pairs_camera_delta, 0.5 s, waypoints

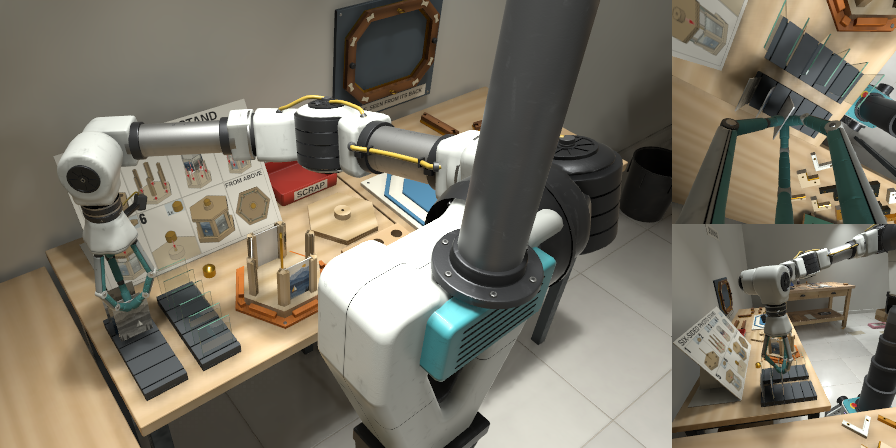R -368 140 1084, -1 78 62, 59 51 -63, 0, tips 0 -6 199, 4 4 199, -4 3 199. Camera 937, 3 -76 -64

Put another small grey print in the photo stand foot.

position x=+95 y=-94 z=-24 rotation rx=-0.8 ry=+14.2 rz=+14.8 grip=+18 thumb thumb_x=+0 thumb_y=+16 thumb_z=-7 index index_x=-20 index_y=-13 index_z=-10 middle middle_x=+19 middle_y=-13 middle_z=-11
